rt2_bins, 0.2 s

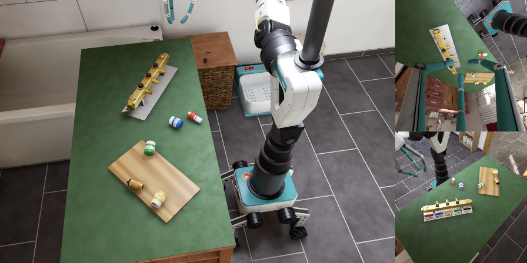R 381 -373 1176, 16 30 -94, -29 92 25, 40, tips 0 -26 200, 23 13 200, -23 13 200. Base. Camera 446 681 1891, -8 -58 -81, -99 15 -1

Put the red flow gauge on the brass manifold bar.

0 134 120 114 139 115 153 196 128 128 128 128 128 128 128 128 128 128 128 128
